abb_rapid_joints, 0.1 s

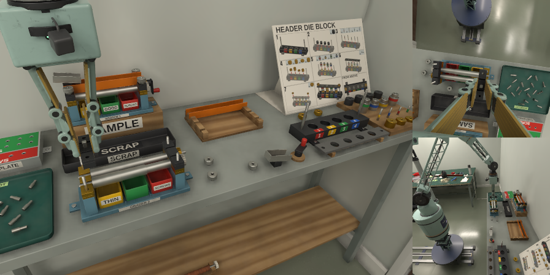R joints -19 35 106 -1 40 20, 730 239 163, 0 -2 -100, 0 100 -2, 21. Torso joints 147. Base. Camera 235 219 472, 75 -36 -56, -42 -91 3
MoveAbsJ [-19.2,34.7,105.6,-1.5,40.0,20.2], vmax, fine, tool0;
g_MoveTo 21.1;
Set_torso [147.4];
Set_base [0.0,0.0,0.0];

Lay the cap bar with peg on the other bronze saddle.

MoveAbsJ [-19.8,35.2,105.3,-0.1,39.7,20.2], vmax, fine, tool0;
g_MoveTo 12.5;
Set_base [-0.1,0.0,0.0];
